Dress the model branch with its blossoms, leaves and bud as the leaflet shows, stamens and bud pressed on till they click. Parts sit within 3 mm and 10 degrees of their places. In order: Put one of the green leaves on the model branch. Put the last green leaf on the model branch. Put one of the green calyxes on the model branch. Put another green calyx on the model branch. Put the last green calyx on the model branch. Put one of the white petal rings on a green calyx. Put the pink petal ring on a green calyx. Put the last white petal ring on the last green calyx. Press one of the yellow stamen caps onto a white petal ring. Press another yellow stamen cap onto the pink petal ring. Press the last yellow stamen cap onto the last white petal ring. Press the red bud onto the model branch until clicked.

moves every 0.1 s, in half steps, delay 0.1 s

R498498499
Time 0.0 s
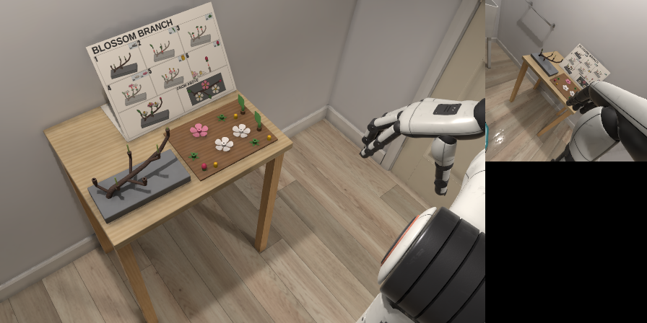C552 R596669379500600500420500560136t521485675i530648677m506649678r482650673l460647646e557592288

Ri499500500m500498500
Ri497500500m500473498r500485502l500497502
Ri494500500m501437479r501441491l502469509
Ri493500499m502424446r502417458l509424494
Rm503447440r503432425l510415454
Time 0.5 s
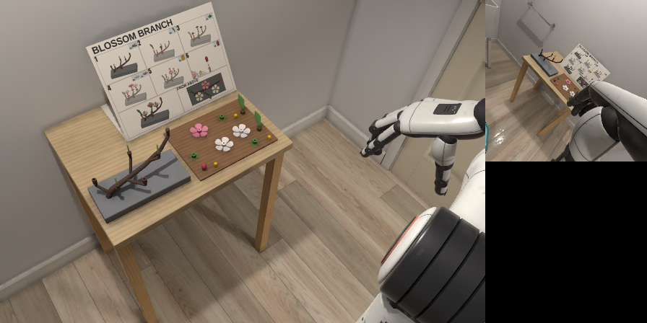C552 R596669379500600500420500560126t521485675i527648677m506615673r482624674l461637651e557592288

Rm502479459r502470436l506448436
R498500499l501487452
Rm500498491r501500492l500501482
Ri500501500m500500493r501500497l501502492
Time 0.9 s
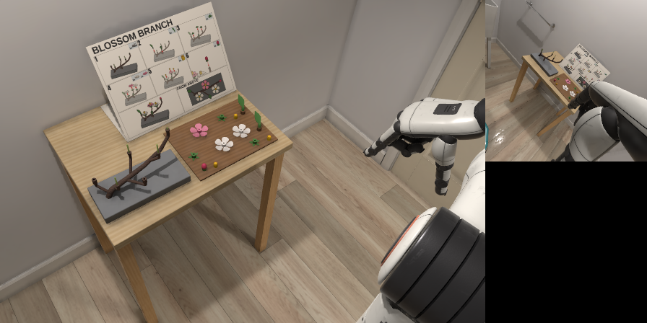C552 R596669379500600500420500560097t521484675i522643678m509562612r485557596l469554590e557592288

R490500503500504500500t500506501i500496500
R477504510500510500500t500511501i500490500l501501497
R454510525499520497500t500513501i500488500
R432514538499532497500t500513500i500489500
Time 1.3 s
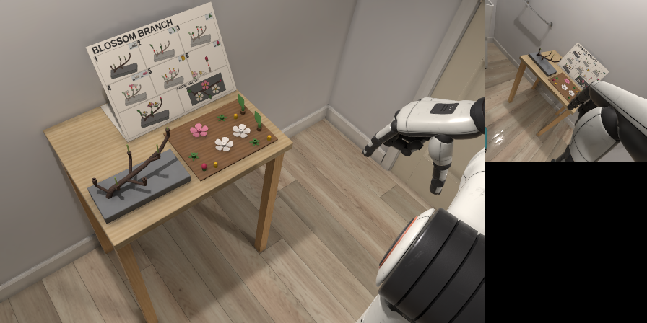C552 R594669380500600500422500563088t522491676i522637678m509562605r486557594l470556585e556592287

R416518545499542497500t500512500i500488500
R412518545500550496500t500512500i500489500
R416516545502552494500t500513500i500489500
R427514538504548495500t500512500i500489500
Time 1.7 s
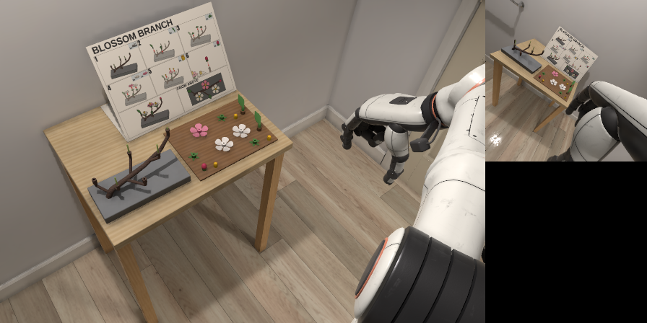C552 R578673389501600496444504583064t522507677i522622678m509562605r486557594l470556585e549590281

R438514534504544495500t500511500i500488500
R443512532504540495500t500510500i500495500
R446510529503538497500t500509500i500495500
R452510524503536497500t500504500i500492499m500500499r500501499l500500499
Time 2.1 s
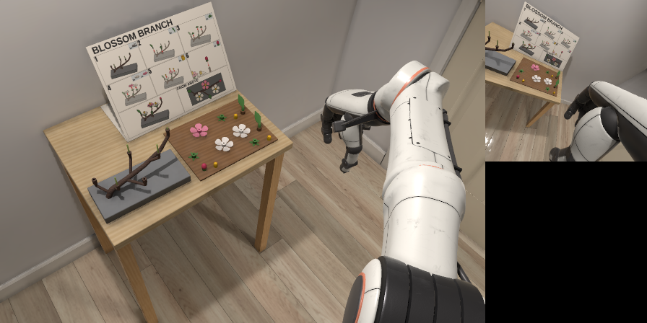C552 R564677398503600494476506597042t522522677i522609678m509562605r486557594l470556585e545590275

R454510525502534494500t500499500i500498500m500500501r500501500
R454508525502534494500t499500500i500499500m500500501
R454510525501534496500t500513498i500489498m500500498r499500498l500500498
R454510525501534496500t500502500i499500500m500500499r499500500l500500501
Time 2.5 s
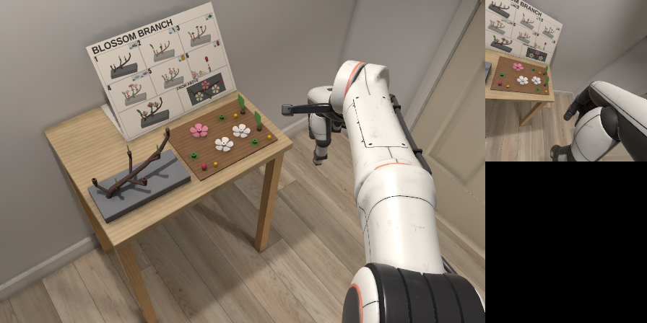C552 R554679403504600494503506600037t521525677i522605678m509562606r486557593l470556584e545590275

R451510526502534494500t500499500m500500501r500500501
R448512529502538494500t500495501m500500502
R445512532502542494500i500502500
R437516536500548494500
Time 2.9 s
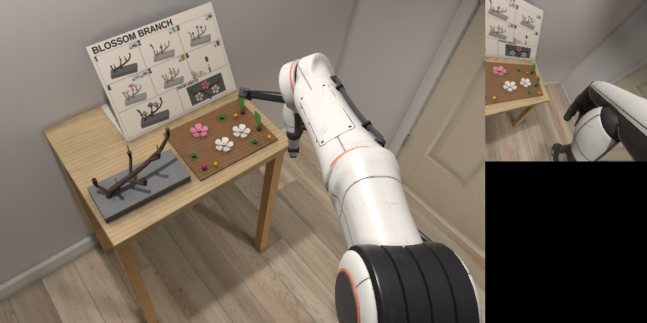C552 R543682409504600493531505595034t521528676i521605678m509562606r486557594l469556585e544590282

R427518540501554492500
R421520545501558492500
R420522546501556492500
R421524545499552491500
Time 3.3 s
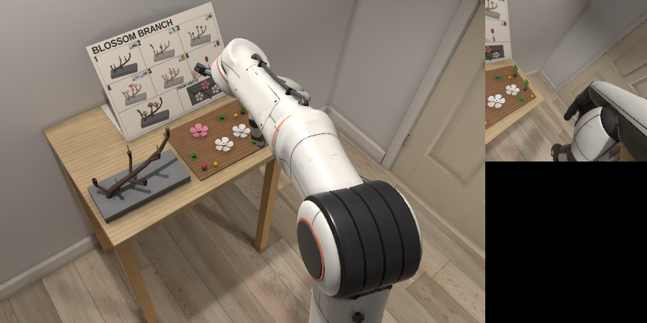C552 R528685418506599492566502575035t521527677i522605678m509562606r486557594l469556585e537594301

R424522542498548493500
R427520538500544494500
R431520535500538496500
R433520534500532496500
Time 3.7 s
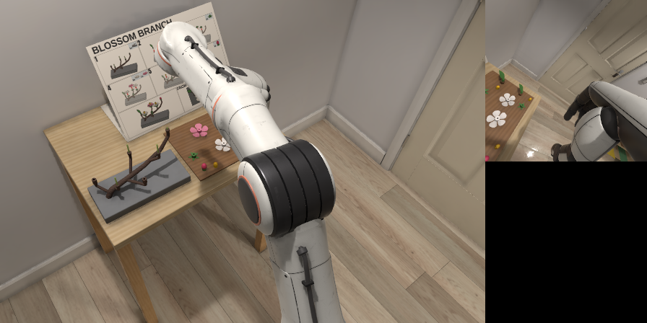C552 R512689428508599490589497545035t521527677i522605678m509562606r486557594l469556585e522608323

R447518527499524497500
R464514516498514499500
R482506508499506502500
hold
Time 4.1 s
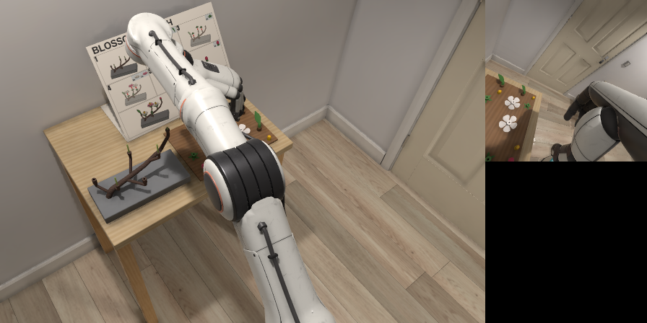C552 R499693435510599488596494527035t521527677i522605678m509562606r486557594l469556585e511627338

hold
hold
hold
hold
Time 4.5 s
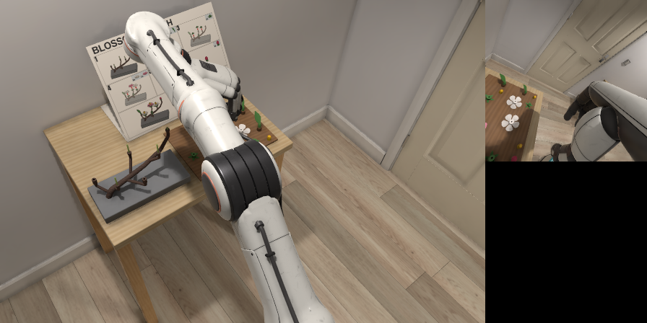C552 R499693435509599488596495527035t521527677i522605678m509562606r486557594l469556585e511627338

hold
R501496496
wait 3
B500499500
B503493500
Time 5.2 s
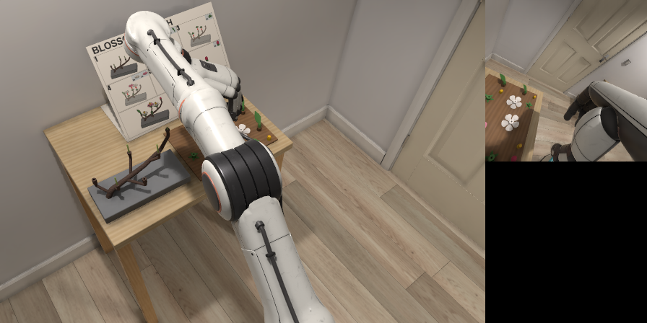C552 R499693435509599488596495527035t521527677i522605678m509562606r486557594l469556585e511626338

B506481500
B510469500
B514458500
R504500501 B517451500
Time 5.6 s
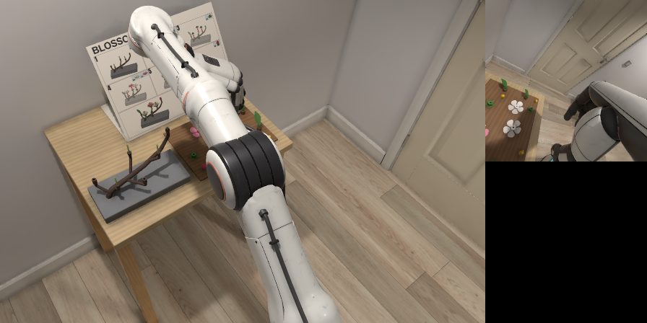C552 R501693442509599489596494527035t521527677i522605678m509562606r486557594l469556585e514626345

B519445500
B520441500
B520441499
B519444499
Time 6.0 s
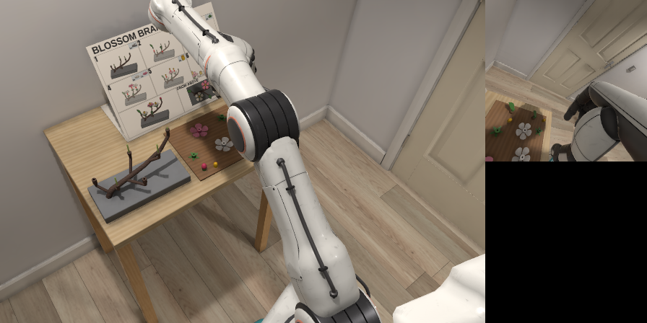C552 R509693466509599488596495527035t521527677i522605678m509562606r486557594l469556585e521627369

B517450500
B515457500
B511467500
B507478500
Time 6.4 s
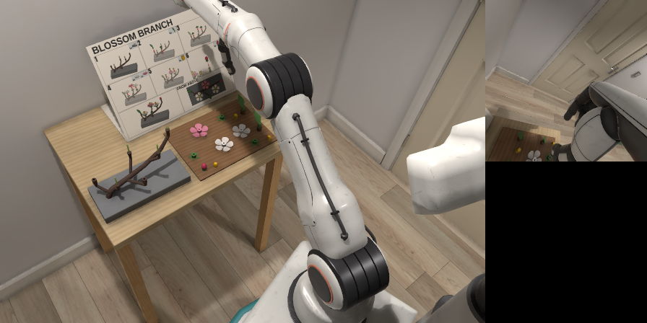C552 R516693489508599488596495527035t521527677i522605678m509562606r486557594l469556585e528627392

B503491500
hold
hold
hold
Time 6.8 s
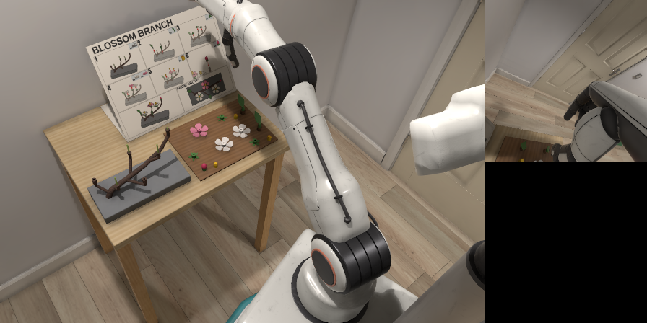C552 R518693494509599488596495527035t521527677i522605678m509562606r486557594l469556585e530626397

hold
R501500498
R500508496e500512500
R500522496e500528500
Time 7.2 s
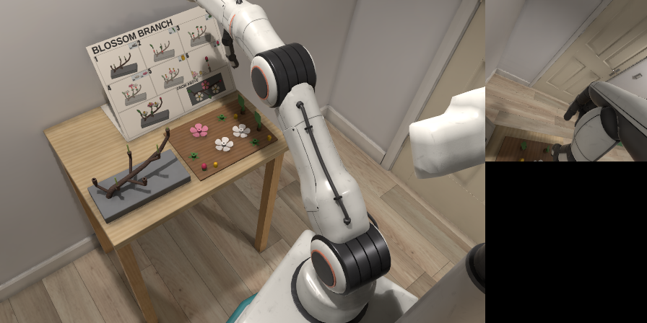C552 R518693494509599488596495526035t521527677i522605678m509562606r486557594l469556585e530627398

R501536498e500540500
R501546498e499542502
R501550498e499542502
R501544498e500540500
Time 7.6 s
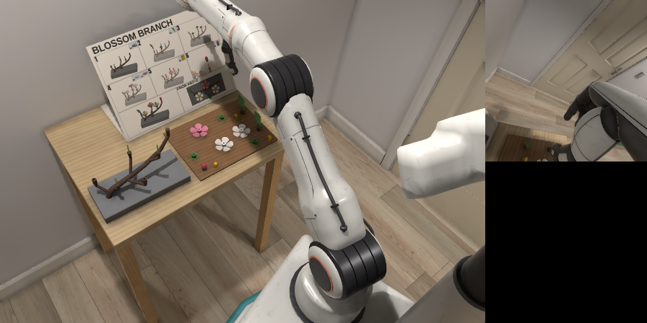C552 R518701494509599488596495527035t521527677i522605678m509562606r486557594l469556585e530634398

R501536498e500540500
R501536498e500540500
R501536498e500540500
R501538496e500540500
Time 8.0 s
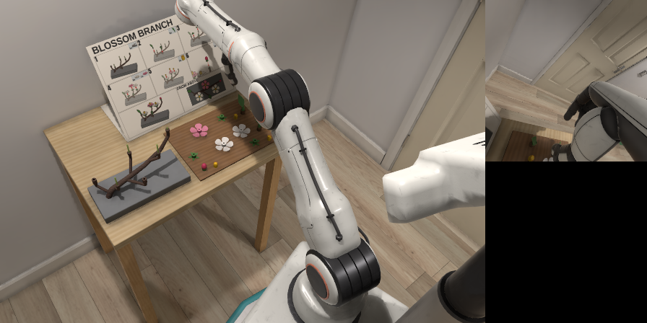C552 R518711494509599488596495527035t521527677i522605678m509562606r486557594l469556585e530643398

R501538496e500540500
R501536498e500542500
R501536498e499542502
R501536498e500542500
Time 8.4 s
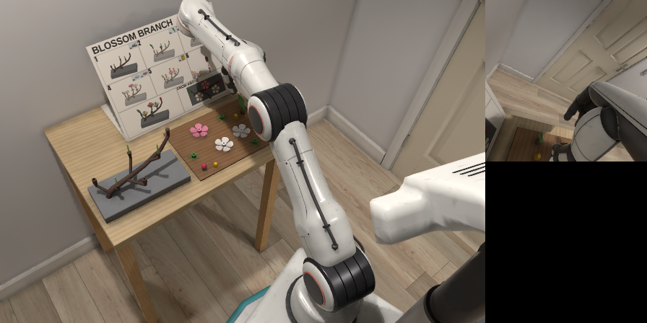C552 R518720494509599488596495527035t521527677i522605678m509562606r486557594l469556585e530652398

R501532498e500542500
R501518498e500532500
hold
hold
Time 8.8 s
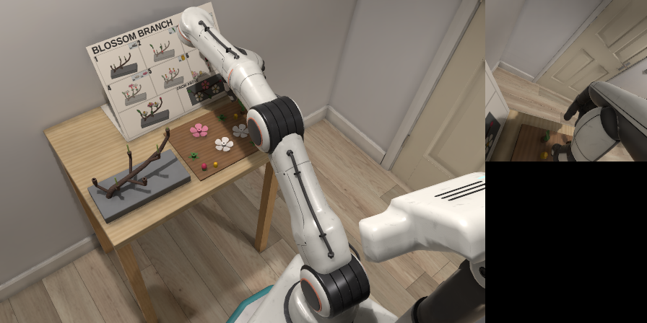C552 R518727494509599488596495526035t521527677i522605678m509562606r486557594l469556585e530660397

hold
hold
hold
R499508497t500505500i500497500
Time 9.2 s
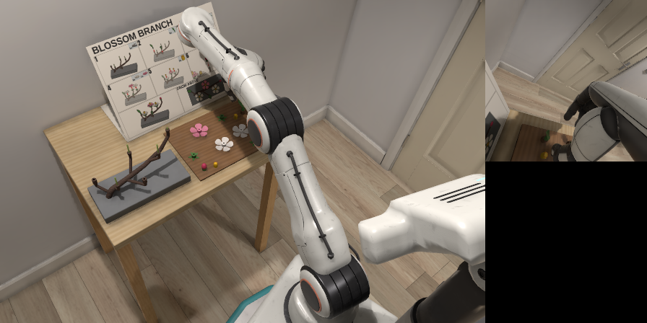C552 R518726494509599488596495527035t521527677i522605678m509562606r486557594l469556585e530660397

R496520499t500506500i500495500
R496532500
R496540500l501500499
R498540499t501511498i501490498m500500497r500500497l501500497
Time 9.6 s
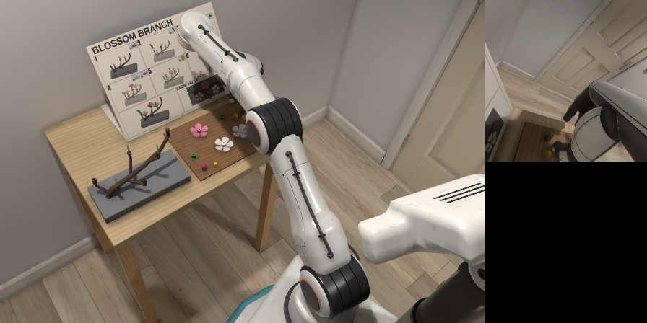C552 R517731494509599488596495527027t522533677i522601678m509562606r486557594l469556585e529661398

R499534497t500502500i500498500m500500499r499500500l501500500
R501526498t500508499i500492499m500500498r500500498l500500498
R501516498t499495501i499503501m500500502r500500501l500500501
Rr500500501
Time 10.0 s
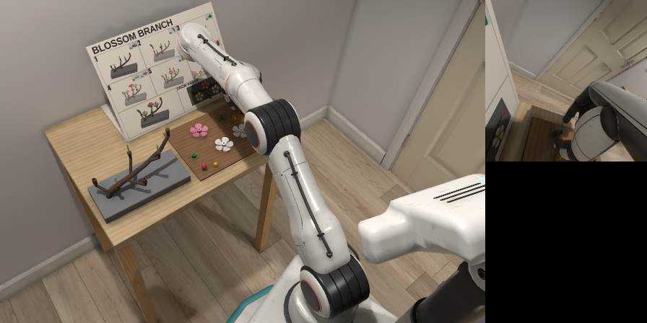C552 R516739495509599488596495526019t522539676i522596678m509561604r486557593l470556584e529663399

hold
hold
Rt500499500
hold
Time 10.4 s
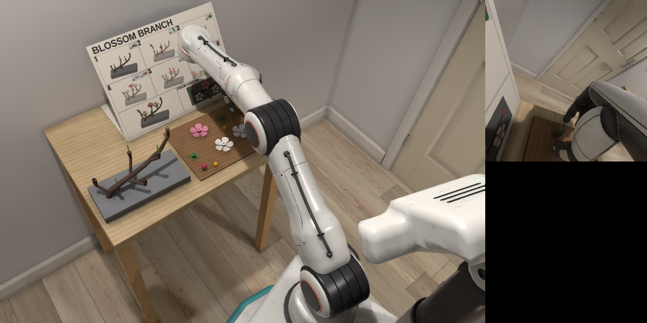C552 R516740495509599488596495527024t521535677i522598678m509561605r486557594l470556584e529663399

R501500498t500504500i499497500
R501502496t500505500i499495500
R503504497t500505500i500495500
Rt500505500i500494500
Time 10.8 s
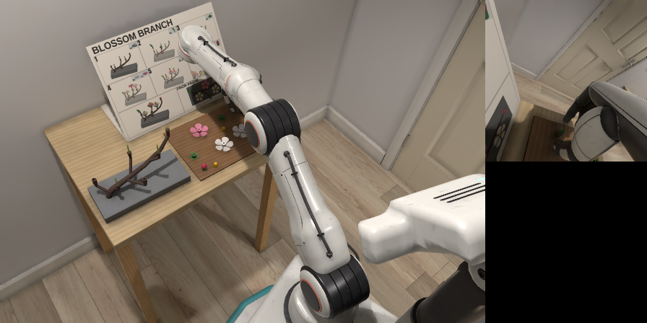C552 R517741494509599488596495526019t521538677i521596678m509561605r486557594l470556584e529663399

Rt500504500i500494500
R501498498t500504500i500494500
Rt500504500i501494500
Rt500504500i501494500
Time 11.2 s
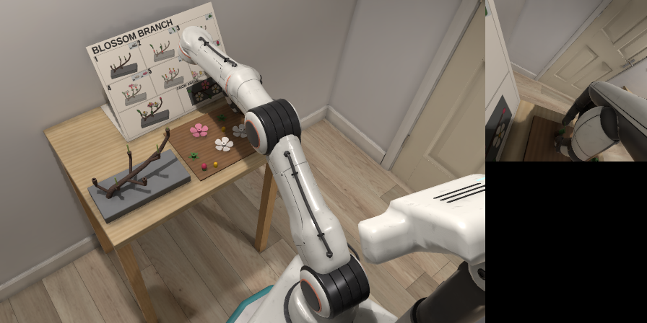C552 R517741494509599488596495526011t521543677i522589678m509561605r486557594l470556584e529663399

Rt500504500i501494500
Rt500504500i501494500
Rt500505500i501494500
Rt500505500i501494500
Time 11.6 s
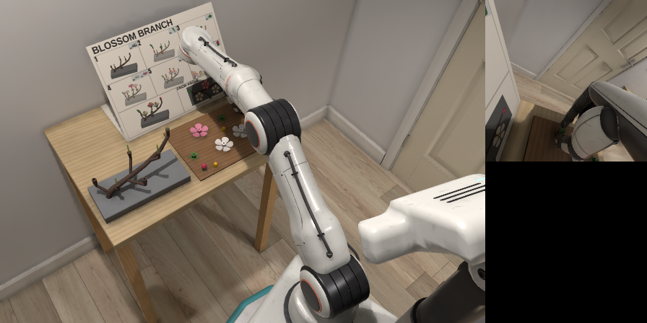C552 R517741494509599488596495526003t522548677i523582679m509561605r486557594l470556584e529663399

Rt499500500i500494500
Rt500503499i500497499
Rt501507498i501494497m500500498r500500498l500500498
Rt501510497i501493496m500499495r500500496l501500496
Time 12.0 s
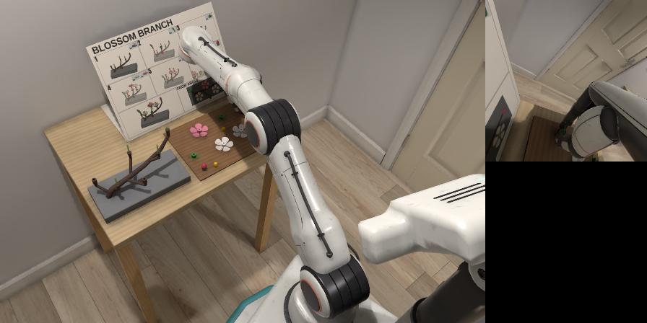C552 R517741494509599488596495526000t521549677i523578679m509561605r486557594l470556584e529663399

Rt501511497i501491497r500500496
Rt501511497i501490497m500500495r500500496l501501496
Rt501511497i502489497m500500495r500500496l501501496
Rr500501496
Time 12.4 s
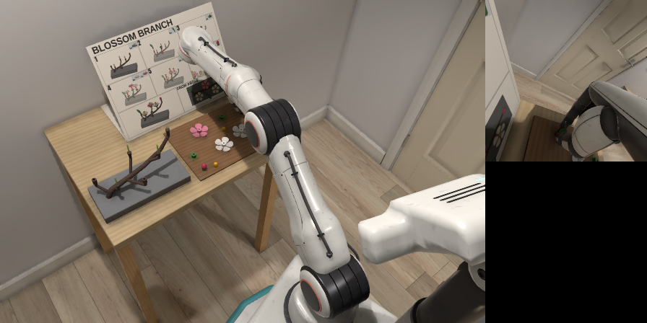C552 R517741494509599488596495527000t521551676i523577678m509561600r486557589l470556580e529663399

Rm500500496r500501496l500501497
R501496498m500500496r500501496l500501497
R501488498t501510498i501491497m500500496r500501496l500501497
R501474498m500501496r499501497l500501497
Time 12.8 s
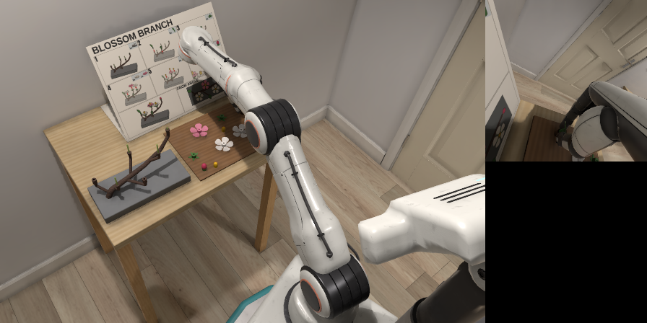C552 R517741494509599488596495526000t521551677i523577678m509561594r486558584l470558576e529663399

R501456498500498500500t501509498r499502498
R500438496500496500500t501508497i501492497m500502498r499502498l500501499
R497412492499490502500m500502498
R494388489501486503500r500502499
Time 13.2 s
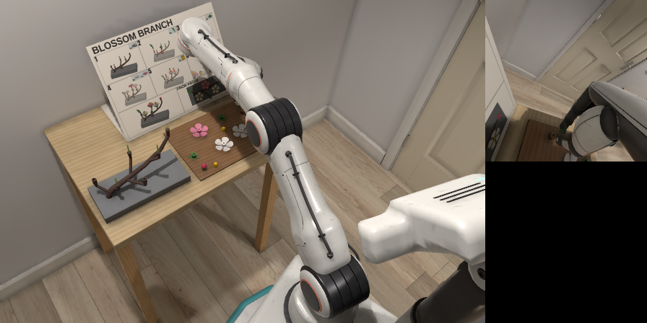C552 R517732494509599488596495528000t521551677i523577678m509563591r486560580l469559573e530660397

R486376480502484501500
R477374470500480500500
R466386455500478500500
R455404438499478502500
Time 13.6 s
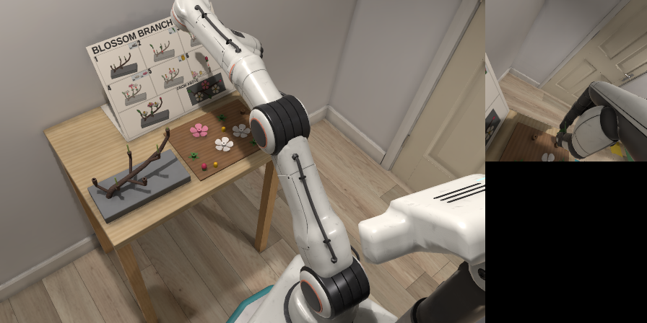C552 R514706490509599490592496540000t521551676i523577678m509564589r486561580l469559573e531652390

R440434417499478502500
R430460404500478500500
R425480399500476500500
R422486395499474502500
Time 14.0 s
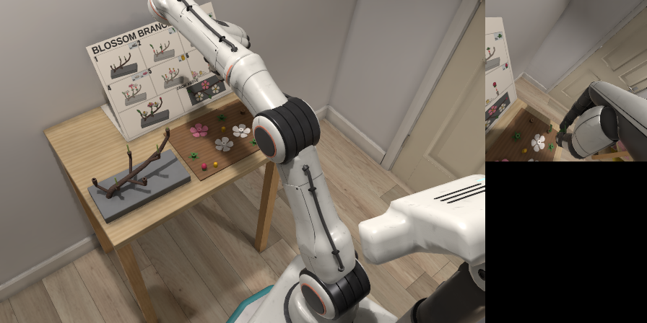C552 R501691474510599492583496555000t521551676i523577678m509564589r486561580l469559573e532640375

R421488393499474502500
R421488393499474502500
R420492395499474502500
R416494395499474502500
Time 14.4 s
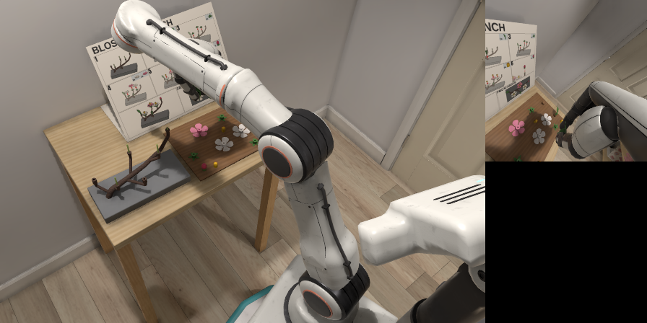C552 R483688451511599496570496571000t521551676i523577678m509564589r486561580l469559573e534633360

R411502402497474501500
R407510409497474501500
R401524417497476501500
R397534427497476501500
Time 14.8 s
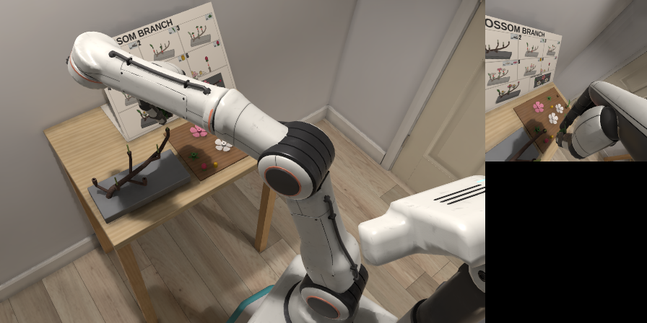C552 R464689429512599498554495584000t521551676i523577678m509564589r486561580l469559573e533631351

R393544440497476501500
R391554450499478502500
R394562459499480502500
R397566463499480504500
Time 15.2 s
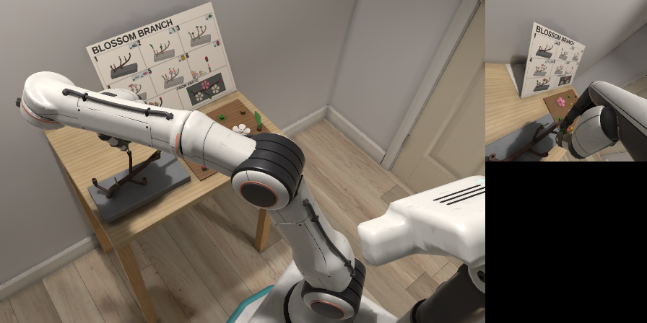C552 R440698415513599500539495592000t521551676i523577678m509564589r486561580l469559573e521636349

R415564472499484504500
R437560480499488504500
R463548490499492504500
R484536496
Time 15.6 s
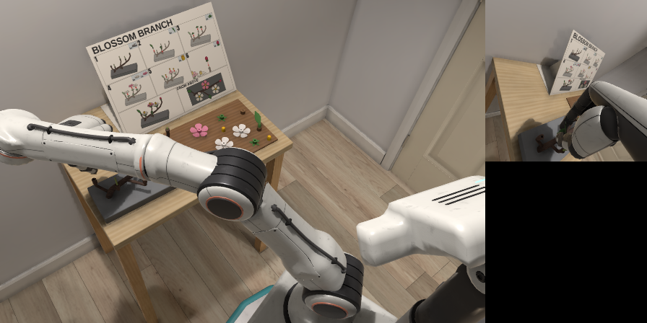C552 R420714408514599501527495596000t521551676i523577678m509564589r486561580l469559573e507646349

R497516503
R500504504
hold
hold
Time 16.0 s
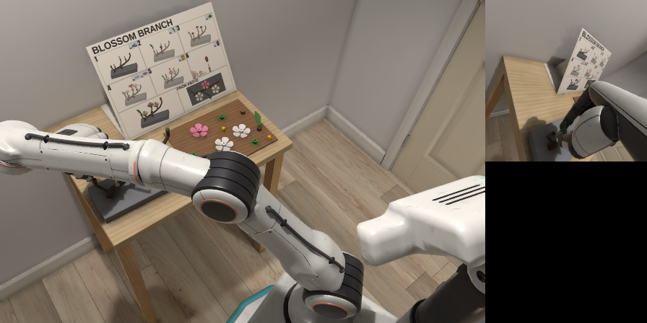C552 R418717408513599501526496596000t521551676i523577678m509564589r486561580l469559573e506646349

hold
hold
R504498501
R503498503
R503498503
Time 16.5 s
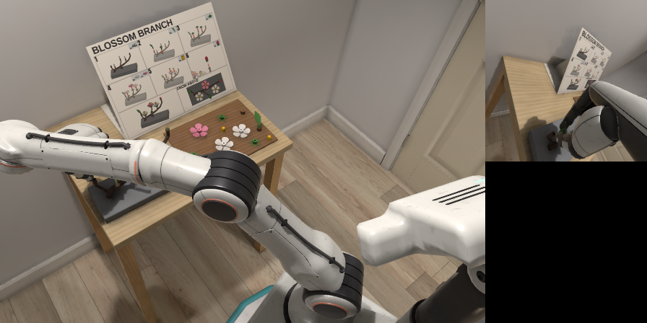C552 R419717408512599501526496596000t521551676i523577678m509564589r486561580l469559573e507646349

hold
hold
hold
R501502498500504500500
R499504497500510500500
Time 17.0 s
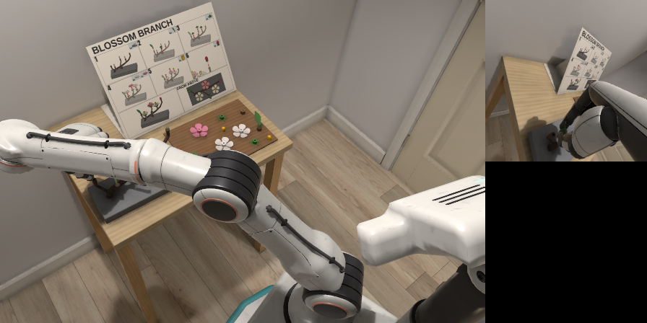C552 R419717408512599501526496596000t521551676i523577678m509564589r486561580l469559573e506646349

R498506499501512498500
R500506500503510499500
R500508500
R502506501500502500500
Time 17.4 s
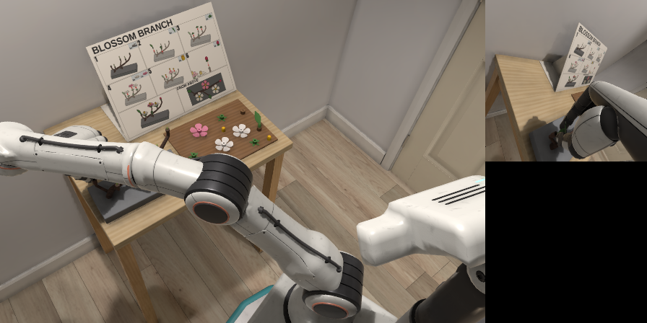C552 R418719408513599501534494594000t521551676i523577678m509564589r486561580l469559573e503650349

R504504501
R504502501
R504502501
R504502501
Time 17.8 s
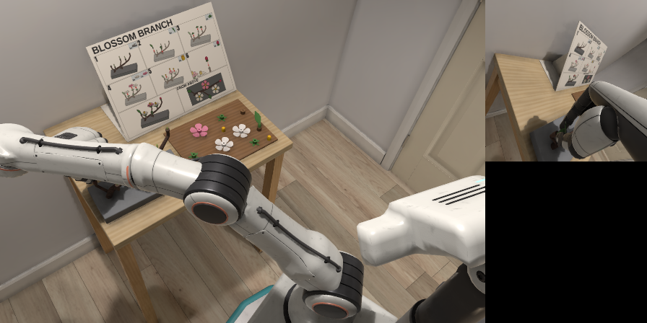C552 R418720408513599501534495594000t521551676i523577678m509564589r486561580l469559573e503650350

R504502501
hold
R502502501
R502502501
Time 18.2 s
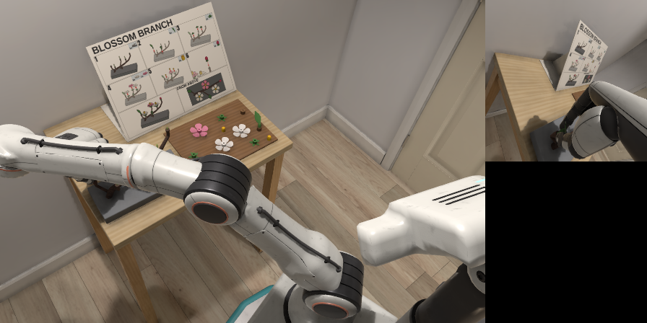C552 R418721408513599501534495594000t521551676i523577678m509564589r486561580l469559573e503650350

R503504499
R503506499
R502508501500500496500
R502508501500500494500t502508498
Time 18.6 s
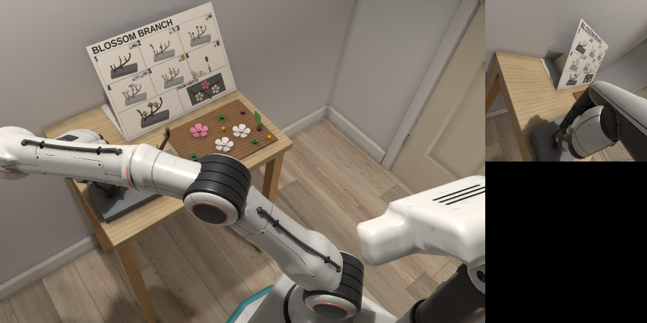C552 R418722408513599501534494594000t521551676i523577678m509564589r486561580l469559573e502650350

R503506499500500494500
R502504501
hold
R502498501
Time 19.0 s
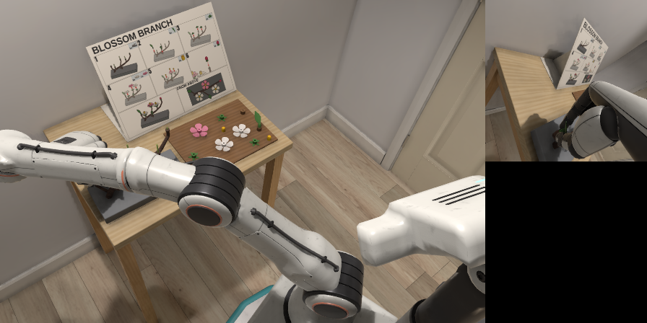C552 R418724408517598501534493594000t521551676i523577678m509564589r486561580l469559573e500653350

hold
hold
hold
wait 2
Ri501493498
